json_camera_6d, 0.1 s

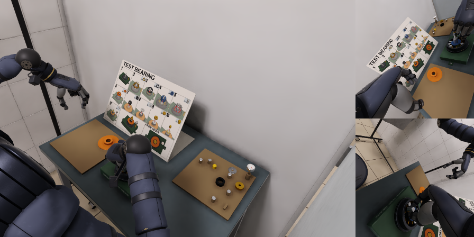R -187 166 817, 10 56 82, -89 -32 33, 3, tips 15 33 125, 16 58 126, 6 44 69, -9 41 61, -21 40 55. L -404 -51 925, -6 79 61, -94 17 -31, 47, tips 15 -16 125, 24 -78 126, 7 -78 125, -10 -40 66, -21 -39 59. Base. Camera 1568, 6 -79 -62
{"right": {"position": [-0.187, 0.166, 0.817], "rotation": [-0.448, 0.761, -0.469, -0.889, -0.323, 0.326], "gripper": 0.003, "thumb": [0.015, 0.033, 0.125], "index": [0.016, 0.058, 0.126], "middle": [0.006, 0.044, 0.069], "ring": [-0.009, 0.041, 0.061], "little": [-0.021, 0.040, 0.055]}, "left": {"position": [-0.404, -0.051, 0.925], "rotation": [0.343, 0.595, -0.727, -0.937, 0.166, -0.307], "gripper": 0.047, "thumb": [0.015, -0.016, 0.125], "index": [0.024, -0.078, 0.126], "middle": [0.007, -0.078, 0.125], "ring": [-0.010, -0.040, 0.066], "little": [-0.021, -0.039, 0.059]}, "base": [0.000, 0.000, 0.000]}

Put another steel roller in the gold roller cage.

{"right": {"position": [-0.189, 0.167, 0.819], "rotation": [-0.448, 0.761, -0.469, -0.889, -0.323, 0.326], "gripper": 0.000, "thumb": [0.016, 0.038, 0.123], "index": [0.017, 0.052, 0.124], "middle": [0.006, 0.044, 0.069], "ring": [-0.010, 0.041, 0.061], "little": [-0.021, 0.040, 0.055]}, "left": {"position": [-0.404, -0.051, 0.925], "rotation": [0.343, 0.595, -0.727, -0.937, 0.166, -0.307], "gripper": 0.047, "thumb": [0.015, -0.016, 0.125], "index": [0.024, -0.077, 0.126], "middle": [0.007, -0.078, 0.125], "ring": [-0.010, -0.041, 0.066], "little": [-0.021, -0.039, 0.059]}, "base": [0.000, 0.000, 0.000]}
